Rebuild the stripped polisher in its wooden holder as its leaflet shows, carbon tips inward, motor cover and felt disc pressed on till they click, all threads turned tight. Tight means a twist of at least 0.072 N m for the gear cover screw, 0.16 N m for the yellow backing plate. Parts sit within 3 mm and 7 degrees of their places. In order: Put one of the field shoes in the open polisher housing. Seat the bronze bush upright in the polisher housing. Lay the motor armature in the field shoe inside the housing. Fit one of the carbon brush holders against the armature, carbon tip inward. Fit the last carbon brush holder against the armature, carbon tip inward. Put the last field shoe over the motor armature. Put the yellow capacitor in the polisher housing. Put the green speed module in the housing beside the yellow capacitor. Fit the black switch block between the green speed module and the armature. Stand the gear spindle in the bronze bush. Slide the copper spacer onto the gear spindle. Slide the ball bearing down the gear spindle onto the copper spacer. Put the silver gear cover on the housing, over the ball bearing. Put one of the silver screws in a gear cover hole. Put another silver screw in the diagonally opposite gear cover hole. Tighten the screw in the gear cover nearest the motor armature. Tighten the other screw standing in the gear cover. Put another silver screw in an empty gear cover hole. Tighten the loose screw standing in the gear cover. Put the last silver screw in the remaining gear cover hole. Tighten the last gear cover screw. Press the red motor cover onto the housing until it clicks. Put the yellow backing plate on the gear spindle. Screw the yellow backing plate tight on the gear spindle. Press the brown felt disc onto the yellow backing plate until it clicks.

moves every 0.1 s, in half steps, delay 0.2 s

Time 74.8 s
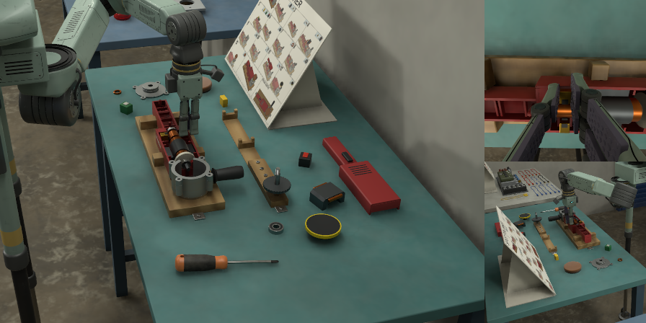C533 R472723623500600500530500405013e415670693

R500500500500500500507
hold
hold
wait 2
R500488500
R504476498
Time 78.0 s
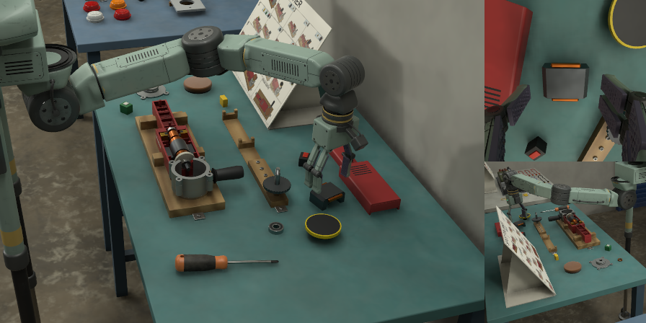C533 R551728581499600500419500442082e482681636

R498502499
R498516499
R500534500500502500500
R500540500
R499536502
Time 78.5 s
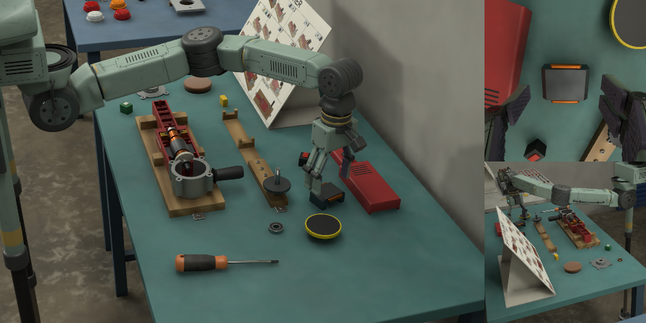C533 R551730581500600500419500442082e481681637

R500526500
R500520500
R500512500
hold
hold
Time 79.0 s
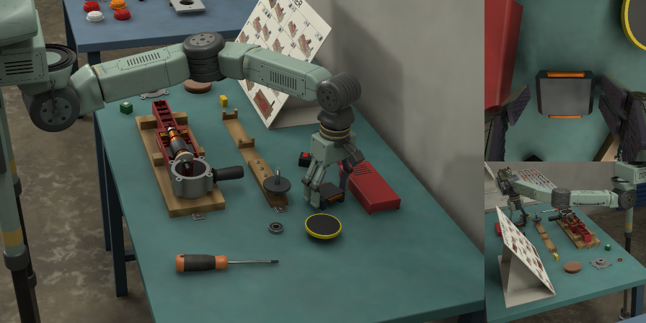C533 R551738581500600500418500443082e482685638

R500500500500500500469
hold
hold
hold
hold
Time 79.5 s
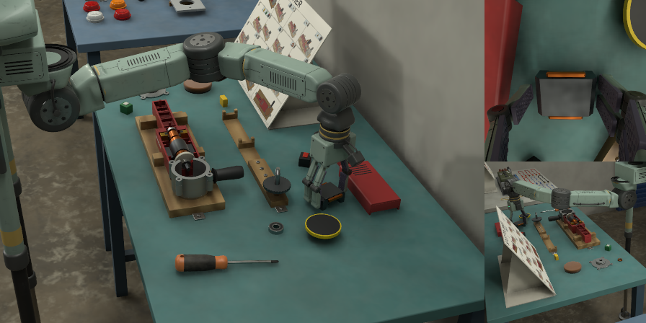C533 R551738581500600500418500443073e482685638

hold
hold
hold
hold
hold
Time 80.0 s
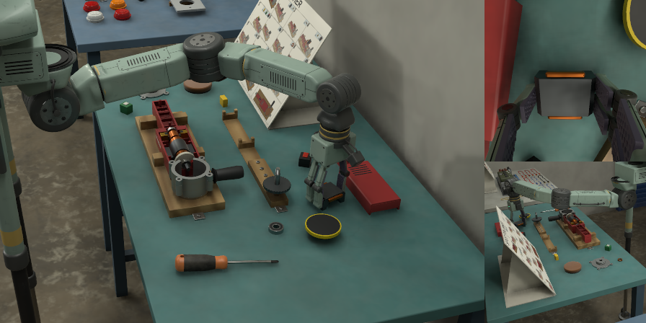C533 R551738581500600500418500443063e482685638

R500492500
R499480502
R492450502
R482422505500502500500
R464402510500504500500
R449406514500506500500
R433418520500508500500
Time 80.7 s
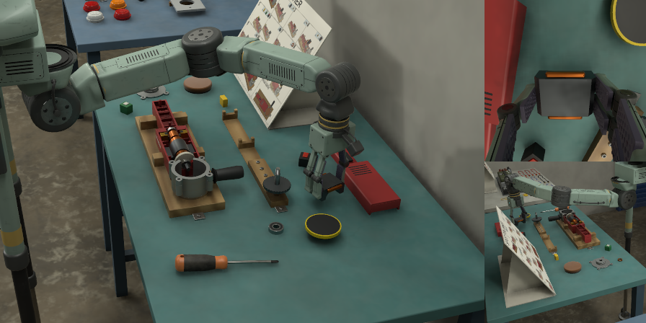C533 R550729581500600500418500443063e481681639

R424438523499508502500e467476555
R410462528501510503500
R401482531501510503500
R394496531501512503500
R394498531499512502500
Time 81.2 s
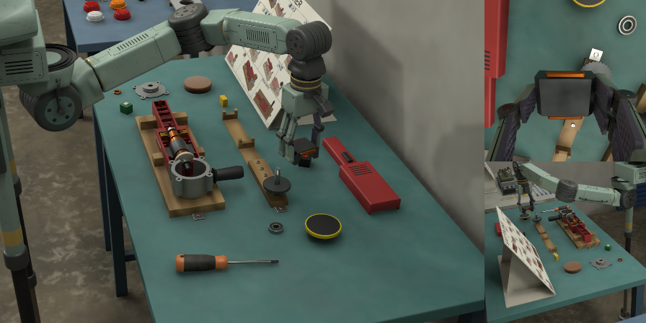C533 R532711586501600500414501449063e473672651

R396500531499512502500
R395500532501512503500
R396500531501512503500
R396498531501512503500e437490554
R394498531499510502500e426480551
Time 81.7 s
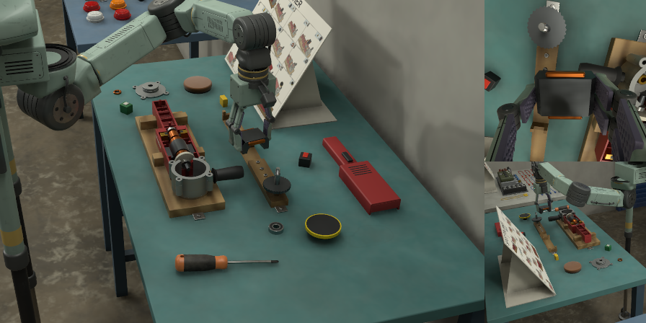C533 R506711595501600500409501458063e459672669

R396498531499510502500e427488550
R396500531501512503500e434504547
R402506530501512503500e440516541
R428524521501508503500e459524532
R455540513e473528525
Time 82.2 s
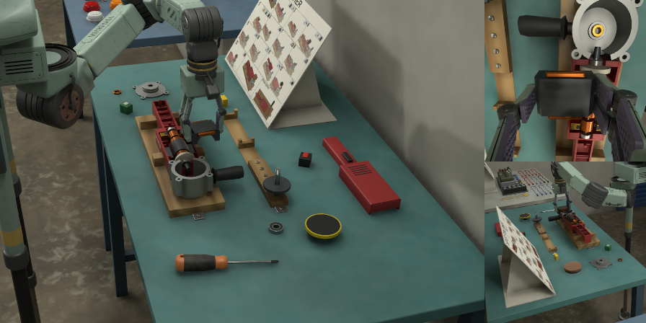C533 R479711603501600500405501468063e442671683

R481540506e489520512
R494526501
R498510499
hold
hold
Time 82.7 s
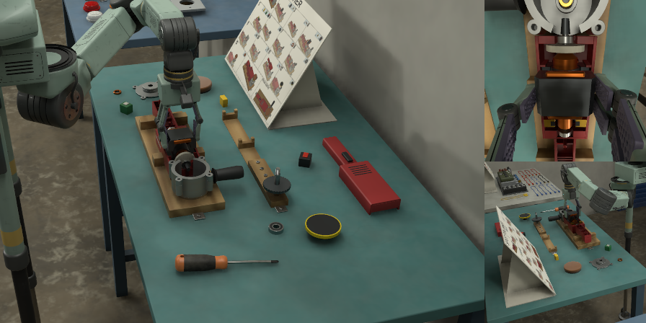C533 R468719606500600500404500471063e435676688

R500498500
R500500500
R499502502
R499504502
R500506500
R500508500
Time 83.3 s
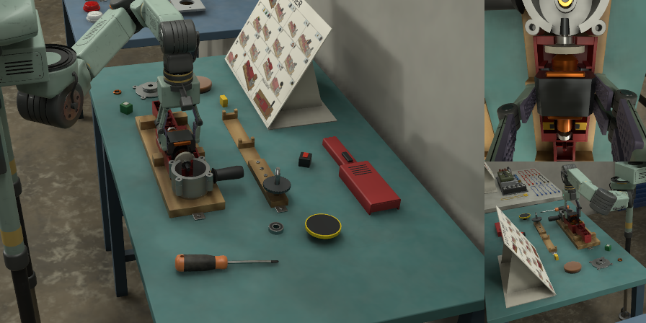C533 R468720606500600500404500471063e435676688

R500506500
R500506500
R500506500
hold
R500498500
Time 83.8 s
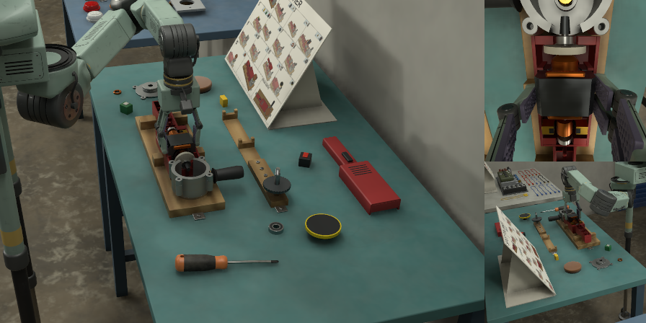C533 R468723606500600500404500471063e435677689

hold
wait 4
R500500500500500500510
hold
hold
hold
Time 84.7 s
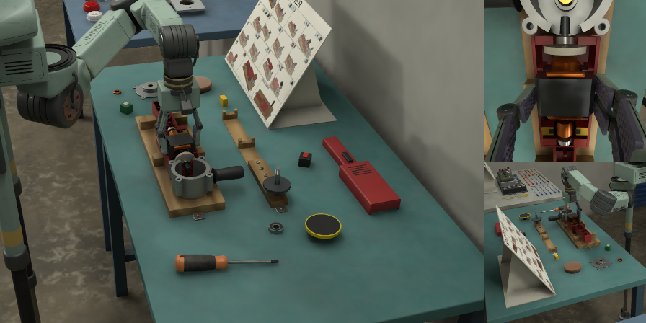C533 R468723606500600500404500471066e435678689

hold
hold
R500478500
R501456503500502500500
R507446522500512500500e473466501
R513452545500522500470e450472512
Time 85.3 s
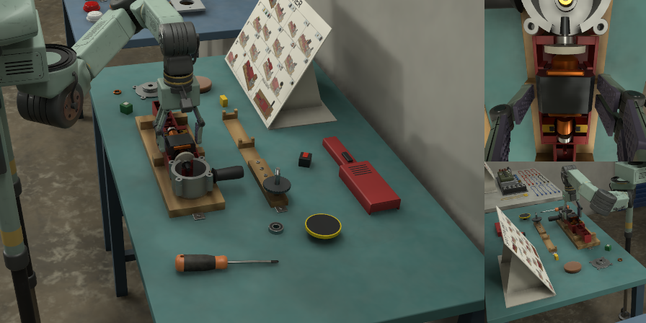C533 R468720606500600500404500471074e435677689

R520470574500536500500e434488522
R526492593500548500500e429506526
R531510604500552500500e418502524
R531520604500552500500e424502518
R529522602503552499500e435500514
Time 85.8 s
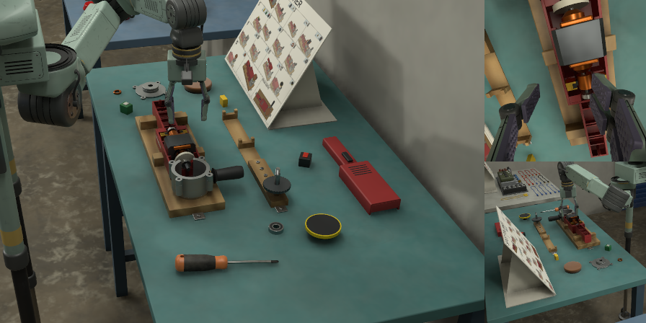C533 R473712622500600500400500500057e423673692

R529524602503554499500e449514514
R528526601501552498500e456512508
R529528602500552500500e463516508
R528526601501552498500e469502503
R530526601503552499500e479510505
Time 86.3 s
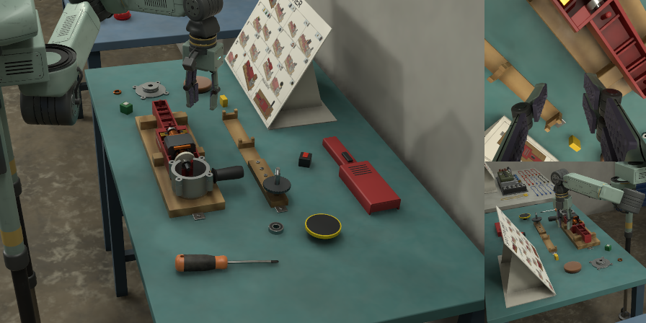C533 R480718649500600499410500544043e407675696

R531526604503552499500e488520507
R530526601501552498500e494506501
R528524597501550498500e494502501
R523520586503544499500
R520518567503536499500
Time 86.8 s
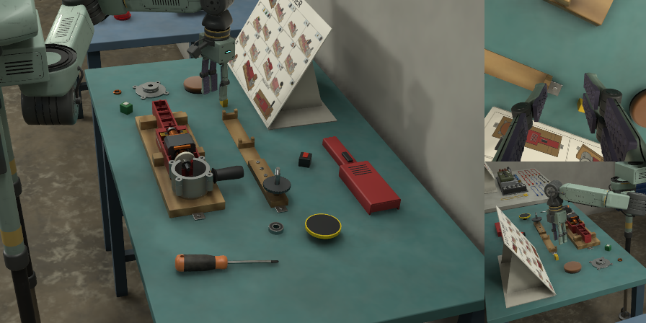C533 R488725675500600499440501580044e402678698

R517516550503526499500
R509508526501514498500
hold
hold
hold
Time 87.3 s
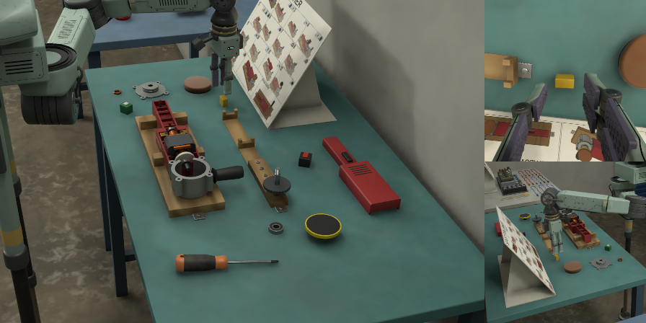C533 R492728688500600499460501592044e403682698

R502500501
R502504501
R503520499500504500500
R501536498500506500500
R501536498
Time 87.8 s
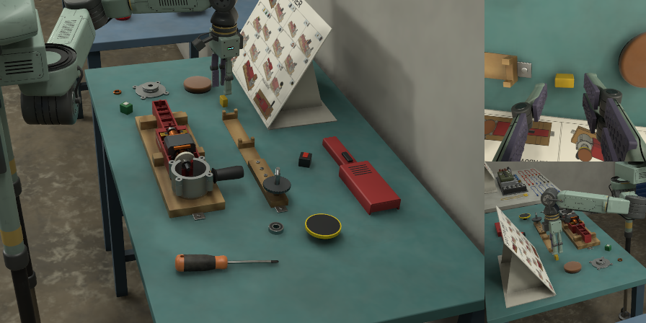C533 R492729688500600500460500592043e403682698

R500528500
R500514500
R500506500
hold
R500500500500500500470
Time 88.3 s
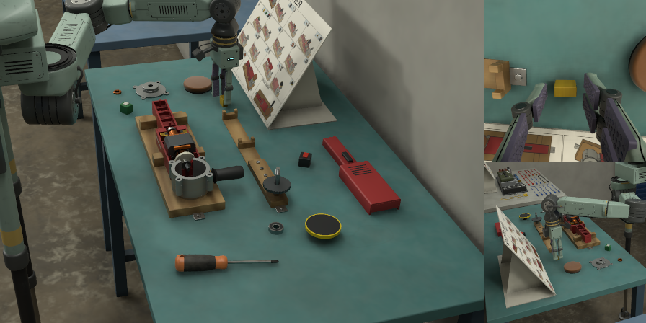C533 R492735688500600500463500593044e403685699

hold
hold
hold
hold
hold
hold
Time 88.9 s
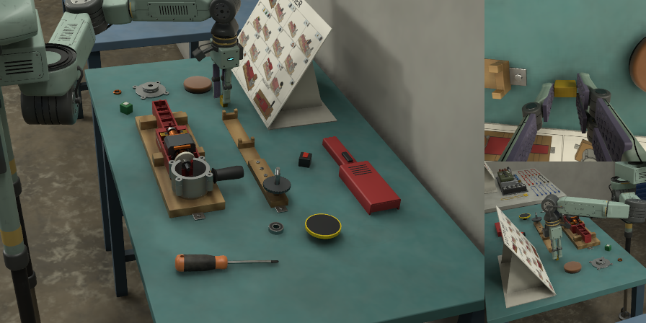C533 R492735688500600500463500593026e403685699

hold
hold
hold
R500492500
R498482499
R488458489500492500500
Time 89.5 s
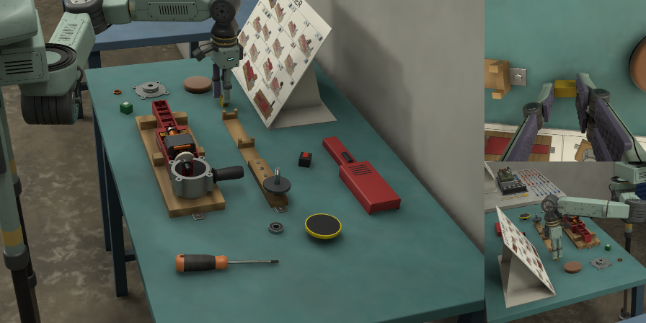C533 R492735688500600500463500593026e403685699

R474442477500478500500
R453438458500450500500
R436448441500424500500
R425456432499412502500
R422460430499410502500
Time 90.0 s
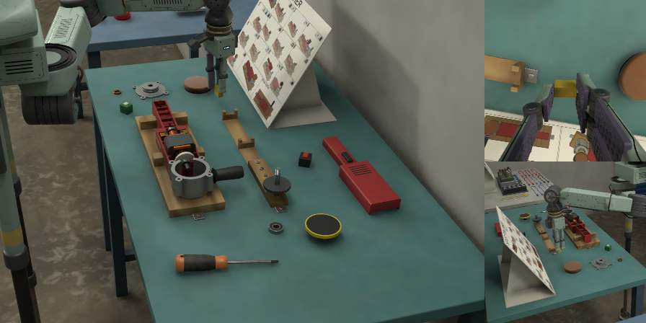C533 R487725683501600500448500585026e399679698

R422460430497410501500e432436468
R422460427497408501500e433452471
R419466427497410501500e438470474
R424480434496418502500e446490483
R440506447496434502500e461508493
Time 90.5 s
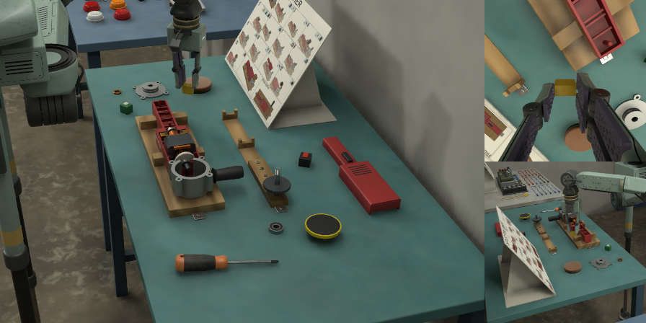C533 R467714665501600501402501522026e382665692

R462530464496454502500e474514499
R481536482499476502500e487512501
R492526494e494506501
R498512499
hold
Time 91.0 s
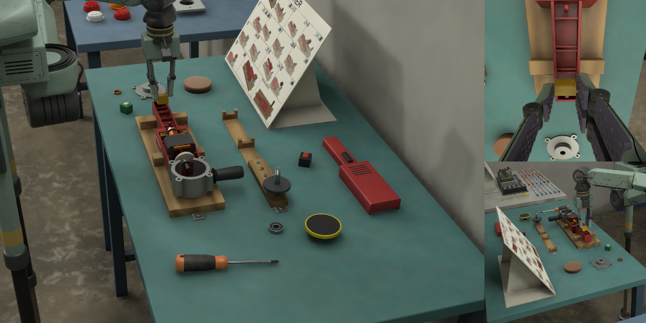C533 R454716654500600500404500472026e372665690

hold
hold
R500502500
R501504498
R501506498
R500508500
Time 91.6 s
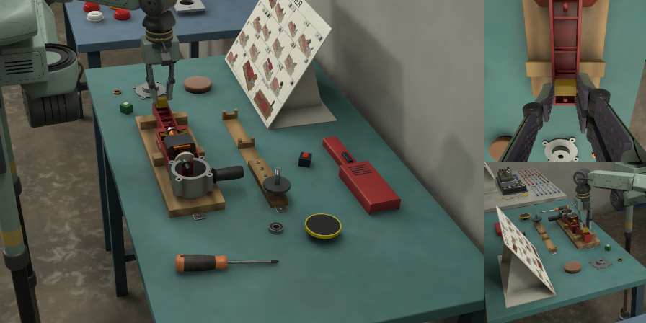C533 R454718654500600500404500472026e372666690

R500508500
R500510500
R500510500
R500508500
R500508500
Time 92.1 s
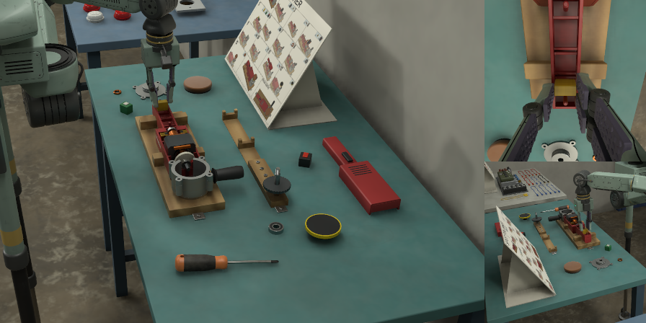C533 R454720653500600500404500472026e372667690

R500510500
R500508500
R500500500
hold
hold
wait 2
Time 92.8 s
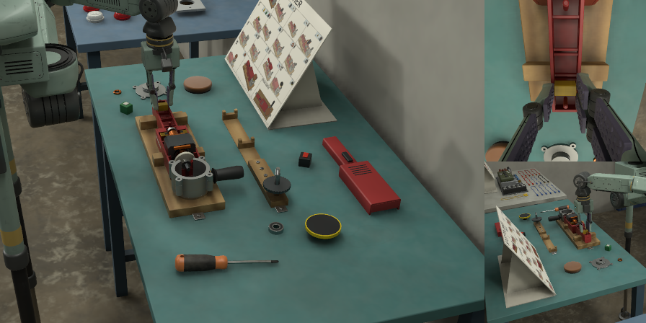C533 R454722653500600500404500472026e372668691

hold
R500500500500500500510
R500500500500500500509
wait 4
R500494500
R499484502500502500500
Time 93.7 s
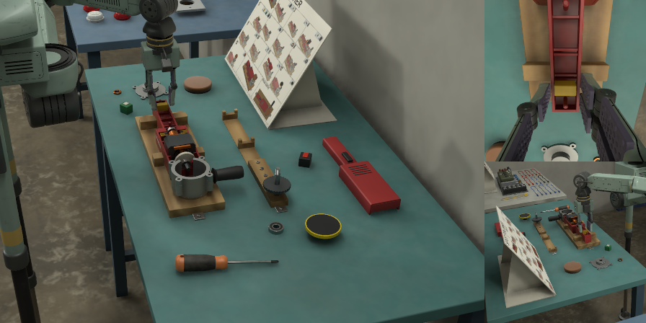C533 R454722653500600500404500472035e372668691

R485470511500512500500
R470462523500526500509
R451472539500552500500e444538493
R438492552500574500500e425542482
R430512556499580502500e409530467
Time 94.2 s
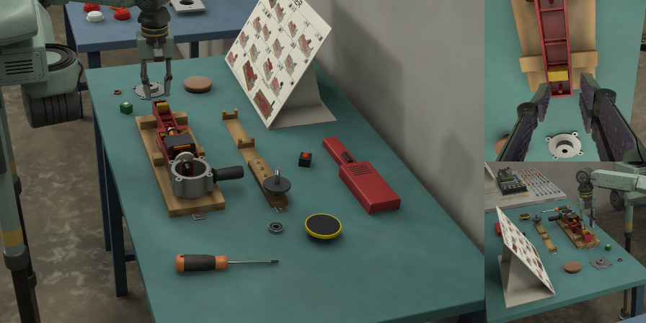C533 R450715657500600500401500484036e369669690

R432524553499572502500e406512453
R439540550502564501500e417506448
R446550543502558501500e432528461
R457548534502548501500e449532472
R470536523500534500500e469528481
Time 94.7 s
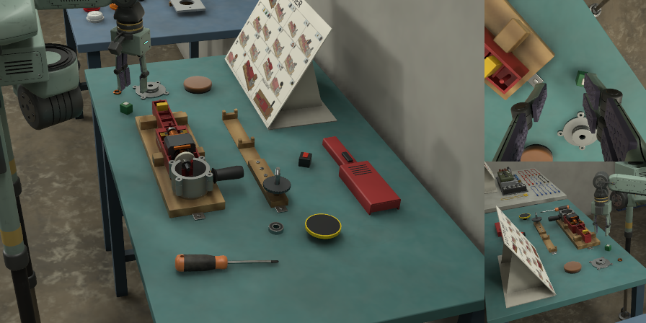C533 R433721670500600500411500546044e347676681

R484518513502518501500
R494508505
hold
R501500498500500500500
R500502500
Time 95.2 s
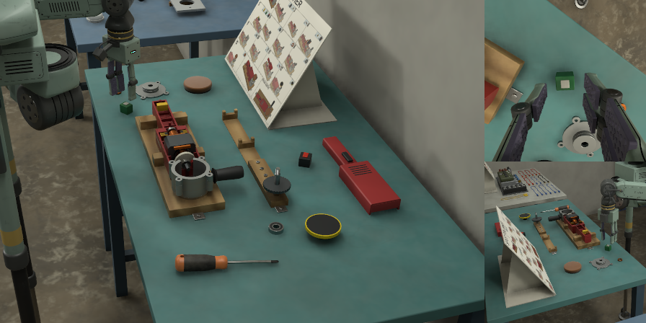C533 R428727675500600500423500564044e339682677

R500514500500494500500
R500528500500490500500
R498532499500492500500
R498528499
R500522500
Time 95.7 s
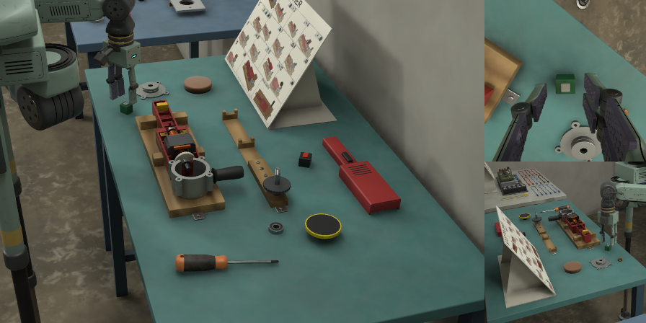C533 R428731675500600500421500561044e339683677

R500516500
R500508500
hold
hold
R500500500500500500470
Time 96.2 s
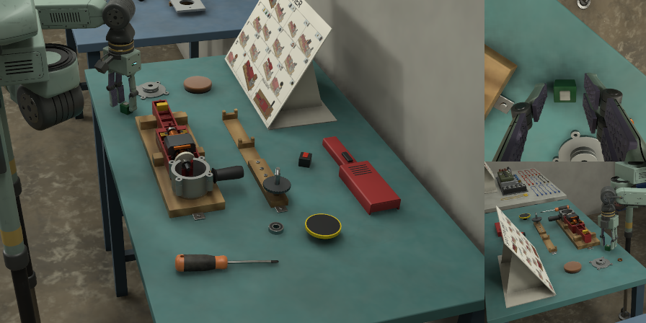C533 R428735674500600500420500560044e338686677

hold
hold
hold
hold
hold
hold
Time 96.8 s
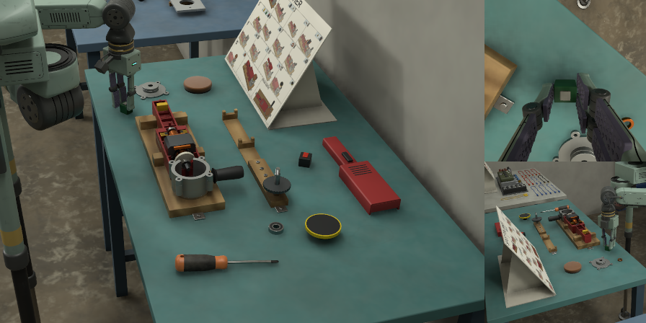C533 R428735674500600500420500560026e338686677

hold
hold
hold
R500492500
R503480499500498500500
R511454491500492500500
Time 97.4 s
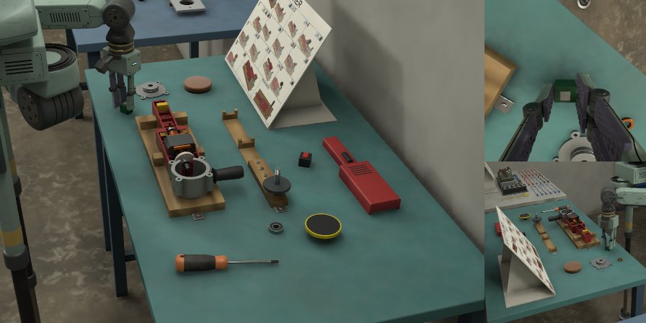C533 R428735674500600500420500560026e338686677

R523430477500482500500
R540420459500462500500e542416507
R555422445500444500500e559400506
R567434434498436499500e577424522
R570446429498436499500e594460540
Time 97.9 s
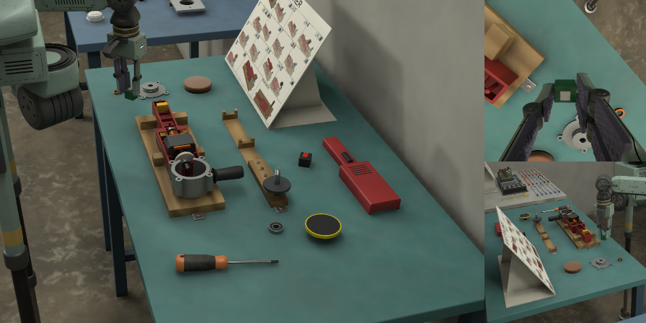C533 R434720669500600501410500544026e343675678

R575468426498430499500e614486554
R576488424498424499500e624496553
R562516438498438499500e602504539
R545534456498458499500e567500522
R523536477498478499500e535508512
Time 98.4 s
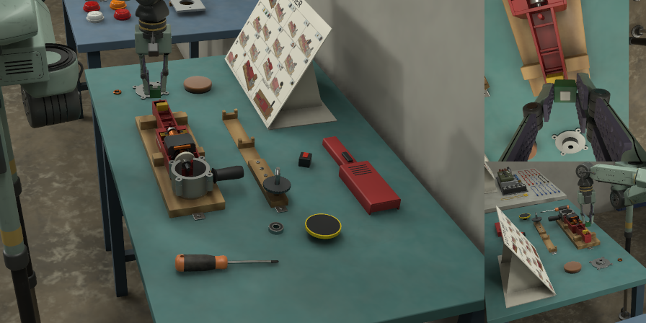C533 R452711650500600501401500485026e369663688

R508526491e514518512
R500514500e503520509
hold
hold
hold
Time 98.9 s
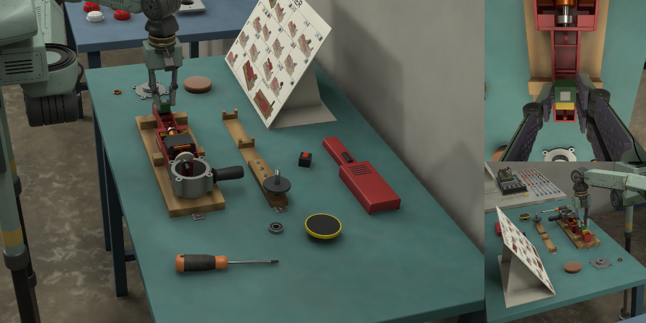C533 R456718646500600500404500471026e379666692

R500502500
R500504500
R501506498
R501508498
R500510500
R500512500
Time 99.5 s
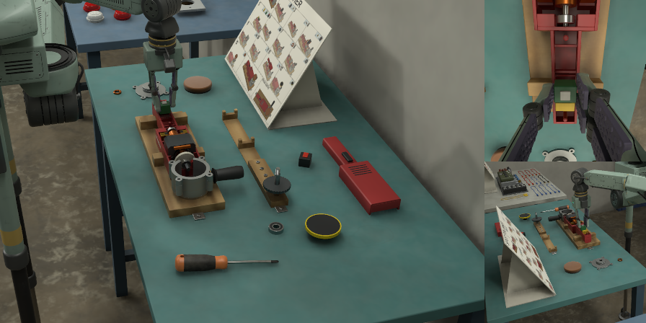C533 R456719646500600500404500471026e379666692

R500512500
R500512500
R500510500
R500510500
R500508500
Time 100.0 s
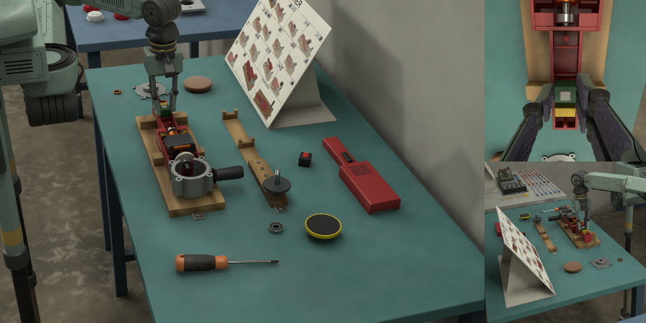C533 R456722646500600500404500471026e379667692

hold
R500500500
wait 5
R500500500500500500510
R500500500500500500509
hold
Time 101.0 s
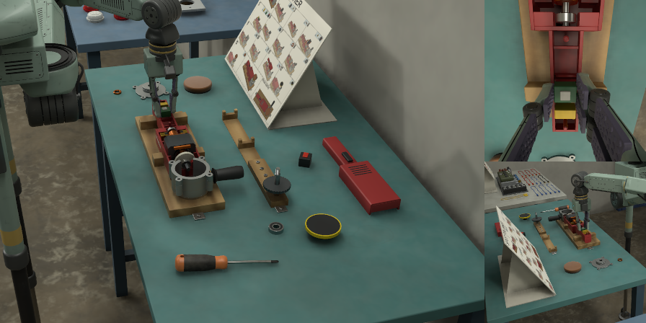C533 R456722646500600500404500471026e379667693

hold
hold
hold
R500486500
R503472499
R525462493500506500500
